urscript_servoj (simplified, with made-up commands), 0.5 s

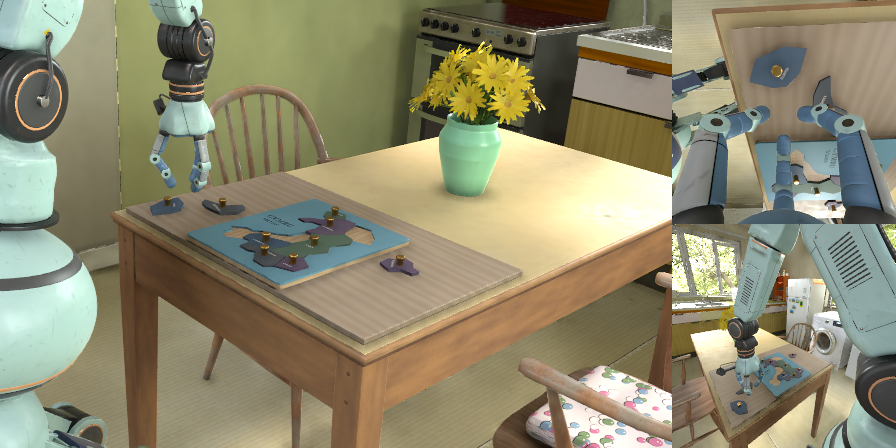R joints -8 16 127 -4 26 54, 346 52 80, 0 -1 -100, 74 -67 1, 37, tips 0 -27 146, 22 13 146, -23 13 146. Torso joints 188. Base. Camera -706 -1003 598, 76 53 -37, 59 -81 6
servoj([-0.1430, 0.2843, 2.2226, -0.0780, 0.4531, 0.9474])
rq_move(189)
set_thumb([0.000, -0.027, 0.146])
set_index([0.022, 0.013, 0.146])
set_middle([-0.023, 0.013, 0.146])
set_torso([0.188])
set_base([0.000, 0.000, 0.0000])

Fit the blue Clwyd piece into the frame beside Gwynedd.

servoj([-0.2596, 0.3622, 2.1878, -0.1108, 0.4094, 1.0720])
rq_move(188)
set_middle([-0.024, 0.013, 0.146])
set_base([0.000, 0.000, -0.0001])
